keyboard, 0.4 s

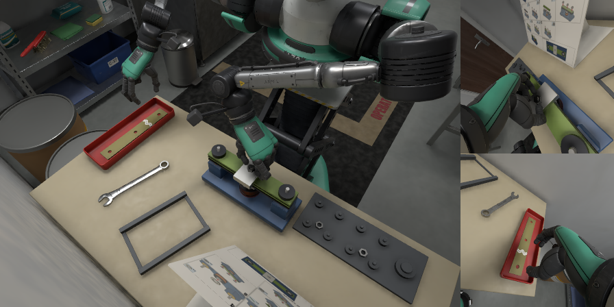R -273 589 669, 1 100 0, -75 1 -67, 54, tips 15 12 125, 24 81 125, 7 81 125, -10 40 66, -22 39 60. L 36 589 388, 0 100 0, -61 0 79, 16, tips 17 -25 106, 17 -69 107, 6 -43 74, -10 -40 66, -22 -39 59. Base. Camera 1542, -2 80 60, 100 3 0

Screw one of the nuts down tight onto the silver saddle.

R> x1 L> x7 thumb 0 -5 0 index 1 7 -1
